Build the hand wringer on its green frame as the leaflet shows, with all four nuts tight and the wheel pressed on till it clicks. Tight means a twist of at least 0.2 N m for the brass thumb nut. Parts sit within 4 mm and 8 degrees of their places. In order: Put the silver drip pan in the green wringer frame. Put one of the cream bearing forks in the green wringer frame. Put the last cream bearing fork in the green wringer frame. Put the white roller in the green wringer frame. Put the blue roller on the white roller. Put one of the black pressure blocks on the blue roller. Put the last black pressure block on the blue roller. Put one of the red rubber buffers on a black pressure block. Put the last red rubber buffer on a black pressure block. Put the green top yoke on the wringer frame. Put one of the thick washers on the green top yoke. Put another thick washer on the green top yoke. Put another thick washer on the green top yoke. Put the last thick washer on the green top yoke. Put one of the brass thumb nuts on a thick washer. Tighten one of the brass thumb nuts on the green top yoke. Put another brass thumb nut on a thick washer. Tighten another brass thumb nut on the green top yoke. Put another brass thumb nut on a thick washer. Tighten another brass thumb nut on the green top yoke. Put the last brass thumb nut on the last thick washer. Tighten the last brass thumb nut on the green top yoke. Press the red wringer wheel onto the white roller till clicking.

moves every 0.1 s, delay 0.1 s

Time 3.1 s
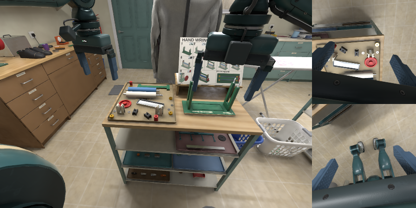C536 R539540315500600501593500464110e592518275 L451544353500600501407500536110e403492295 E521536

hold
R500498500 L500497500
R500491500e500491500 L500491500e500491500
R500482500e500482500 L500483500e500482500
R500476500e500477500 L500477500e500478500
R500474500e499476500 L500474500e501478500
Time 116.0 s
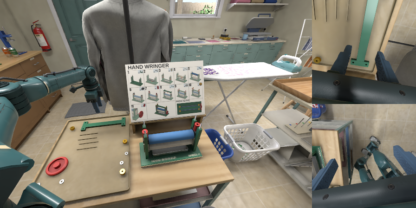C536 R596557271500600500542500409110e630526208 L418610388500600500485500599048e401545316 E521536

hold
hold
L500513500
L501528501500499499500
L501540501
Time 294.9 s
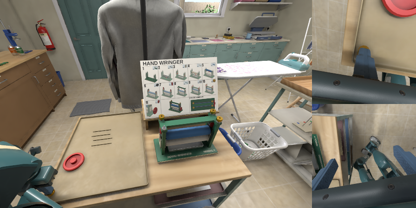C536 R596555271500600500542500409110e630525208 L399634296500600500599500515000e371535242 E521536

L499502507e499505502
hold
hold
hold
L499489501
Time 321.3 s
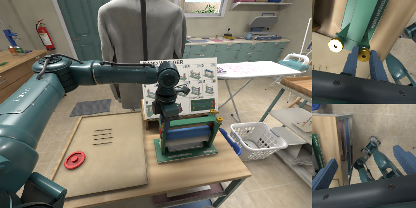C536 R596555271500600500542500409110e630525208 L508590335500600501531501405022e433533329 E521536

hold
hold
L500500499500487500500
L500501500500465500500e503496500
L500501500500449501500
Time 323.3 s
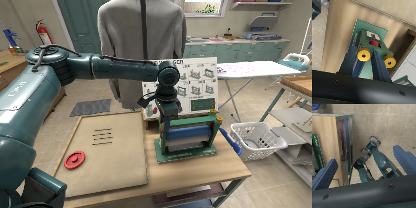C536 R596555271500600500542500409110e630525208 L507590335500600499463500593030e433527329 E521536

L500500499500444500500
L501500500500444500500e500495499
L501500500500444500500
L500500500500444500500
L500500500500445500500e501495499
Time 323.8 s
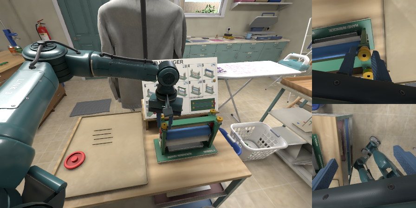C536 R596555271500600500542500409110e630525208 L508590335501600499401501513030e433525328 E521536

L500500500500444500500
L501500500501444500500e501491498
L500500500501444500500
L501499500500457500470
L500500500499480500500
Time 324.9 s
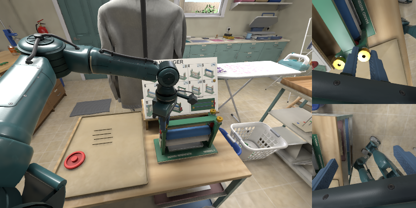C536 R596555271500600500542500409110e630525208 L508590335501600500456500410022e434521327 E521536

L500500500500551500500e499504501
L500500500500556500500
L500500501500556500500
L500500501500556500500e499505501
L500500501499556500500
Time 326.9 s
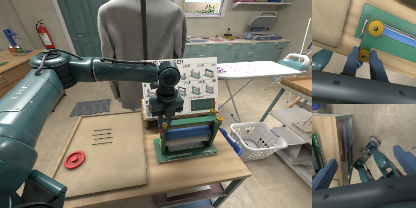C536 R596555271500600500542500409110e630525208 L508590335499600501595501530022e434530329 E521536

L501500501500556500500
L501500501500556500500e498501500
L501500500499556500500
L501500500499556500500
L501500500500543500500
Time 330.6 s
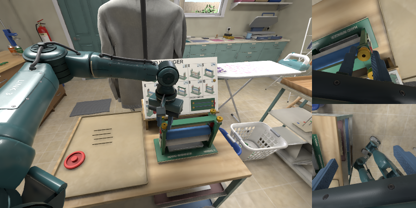C536 R596555271500600500542500409110e630525208 L508590335501600499406501534030e433525328 E521536

L500500500500444500500
L501500500500444500500
L501500500500444500500e503494499
L500500501500444500500
L500500501500448500470
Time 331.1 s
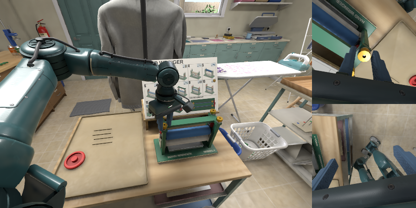C536 R596555271500600500542500409110e630525208 L508590335501600500424501435030e433523328 E521536

L500500500500468500500
L500500500500489500500
hold
L501500500501504500500e502495499
L501500500500524500500
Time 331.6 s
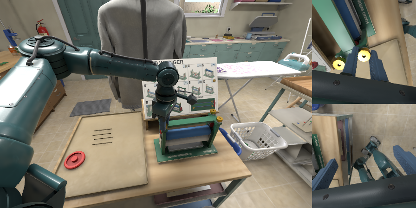C536 R596555271500600500542500409110e630525208 L508590335501600500455500411022e434522327 E521536

L501500500500545500500
L500500500500554500500
L500500500500556500500e499505501
L500500500500556500500
L500500500499555500500
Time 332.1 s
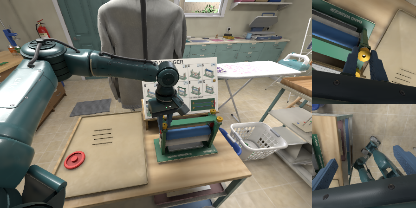C536 R596555271500600500542500409110e630525208 L508590335501600500406501467022e433524328 E521536

L500500500499555500500e500504501
L500500500500556500500
L500500500500556500500
L500500501499556500500e501505501
L500500501499556500500
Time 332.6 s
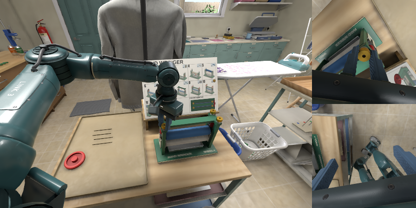C536 R596555271500600500542500409110e630525208 L508590335500600499432500573022e433527328 E521536

L500500501500555500500e499501500
L500500501500555500500
L500500501499556500500
L500500501499556500500
L500500501499555500500e499501500
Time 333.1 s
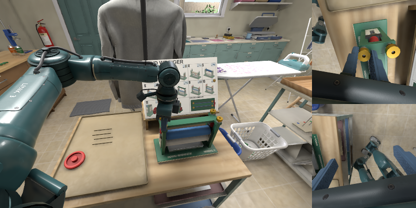C536 R596555271500600500542500409110e630525208 L508590335499600500530501595022e434529329 E521536

L500500501500555500500
L500500502500555500500
L501500502500556500500e501504501
L501500502500556500500
L501500501500556500500e500501500
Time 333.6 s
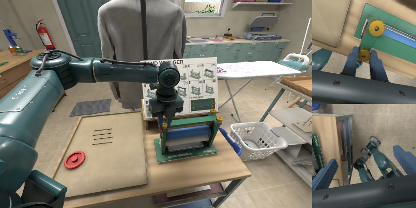C536 R596555271501600501542500409110e630525208 L508591335499600501598501522022e433531329 E521536

L501500501500552500500
L501500500500534500500
hold
hold
hold
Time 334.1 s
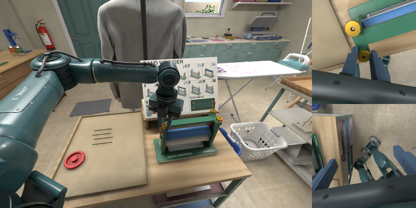C536 R596555271500600500542500409110e630525208 L508590336500600501593501463024e433531329 E521536

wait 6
L500500499500501500515
L500500499500501500508
hold
hold
hold
hold
hold
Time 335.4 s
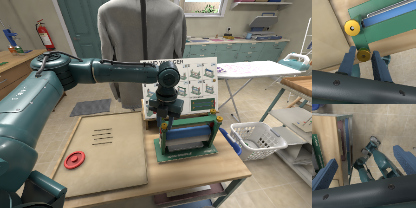C536 R596555271500600500542500409110e630525208 L508590335500600501592501462032e433531329 E521536

hold
L500500501
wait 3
L500487500
L495474499500499500500
L477472496500493500500
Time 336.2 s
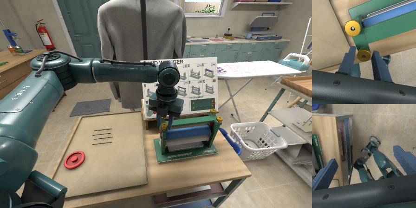C536 R596555271500600500542500409110e630525208 L508588335500600501592501462032e433531329 E521536

L457478492499487500500e460490487
L445483490500484500500e448492480
L441486489500484501500
L440488489499483501500
L442488489499483500500
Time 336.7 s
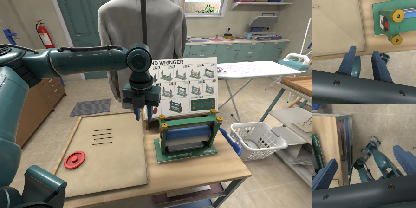C536 R597555271500600500542500409110e630525208 L485576331500600501599501483032e411527321 E521536

L448490490500485500500
L456491492500488501500
L469494494499491501500
L480496496499494501500
L490498499500497501500
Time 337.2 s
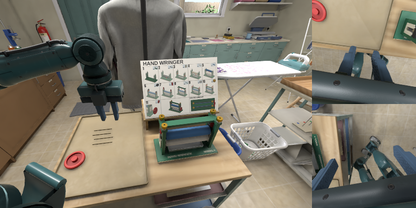C536 R596555271500600500542500409110e630525208 L460571327500600501600500509032e390531304 E521536

hold
L500500500
hold
hold
B500500506
B500501517
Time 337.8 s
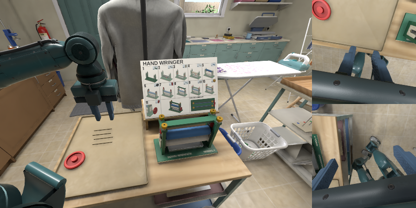C536 R596555271500600500542500409110e630525208 L457570326499600501599501511032e388532303 E521536

B499503530
B499505541
B499505551
B499506560
B498506567
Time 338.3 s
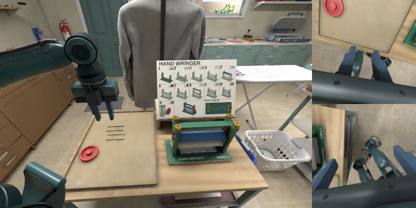C536 R596555271500600500542500409110e630525208 L457570326499600501599501511032e388532303 E521536

B498507572
B498507575
B498508576
B498508575
B498507573
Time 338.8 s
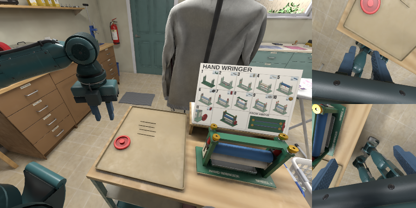C536 R596555271500600500542500409110e630525212 L457570326499600501599501511032e385532300 E521536

B498506568
B499506561
B499505552
B499504542
B499503532
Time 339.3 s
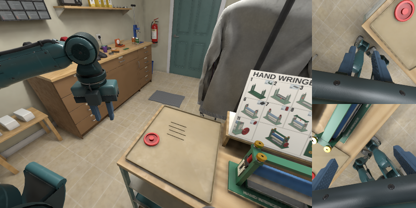C536 R597555271501600500542500409110e630525208 L457570326499600501599501511032e388532303 E521536

B500502520
B500501508
hold
hold
hold
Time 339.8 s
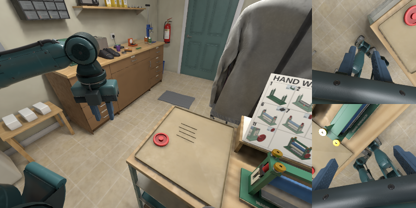C536 R596555271501600500542500409110e630525208 L457570326499600501599501511032e388532303 E521536

hold
E498500
E483503
E456509
E422516
E391522
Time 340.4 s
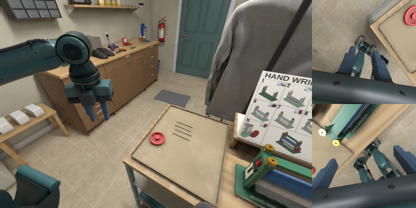C537 R593555277500600500548500412110e631524217 L451570323499600501598501518032e383532295 E518537

E371526
E364528
E371527
E391522
E424515
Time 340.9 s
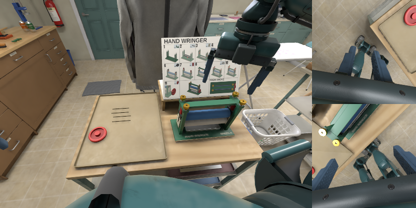C544 R543552326500600501591500459110e610522301 L402567276499600500567501574032e366529213 E480545

hold
hold
hold
hold
hold
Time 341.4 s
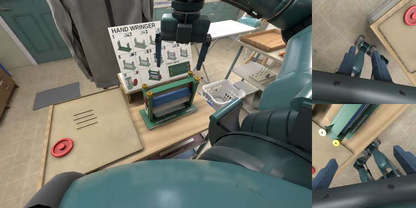C547 R516551335500600501599500485110e587520328 L393566250499600500546501589032e375528179 E465548

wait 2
R494503498499503500492
R487508496498506500500
R475516492496511501500
R464522488495516502500
R454527485494520502500
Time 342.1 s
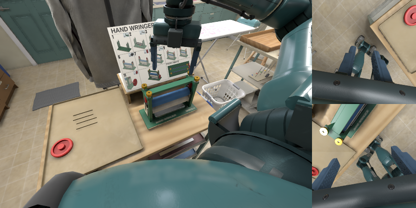C547 R512553334500600498598500478102e583520331 L393566250499600500545501589032e375528179 E465548

R448531484493523503500e464495516
R446533483492525505500
R446532483493525506500
R446532484494524506500
R445532484494524507500e461505509
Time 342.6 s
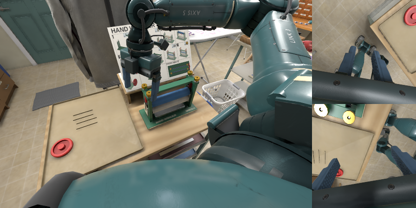C547 R483571325489599486578500437102e563519340 L393566250499600500545501589032e375527179 E465548

R444532484495524508500e460507507
R444531485496525508500e460511506
R444531486496525508500e459513504
R444532486497524509500e455513500
R445532486498524509500e455513497
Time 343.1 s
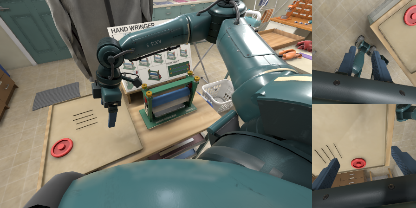C547 R456587317473595486546500411102e540524343 L393566250499600500545501589032e375527179 E465548

R445531487498524510500
R445531487499524510500
R445531487500524510500
R448529488501523509500
R453526490502522508500
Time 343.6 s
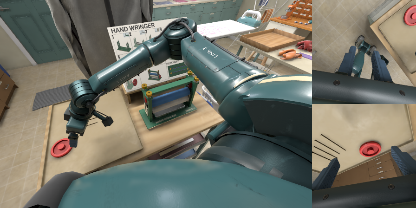C547 R423606309452588501498500400102e514534339 L393566250499600500545501589032e375527179 E465548

R463519493502517507500
R473513495502512506500
R482509498501508504500
R489506498501505502500
R495502500501503501500
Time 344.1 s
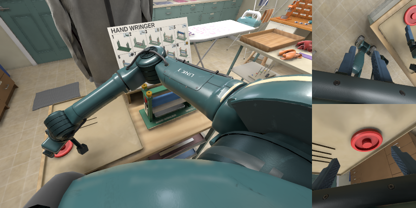C547 R406616305446583516471500404102e497547329 L393566250499600500545501589032e375527179 E465548

hold
hold
R500500500
R498502500e499499499
R493511500e493503494
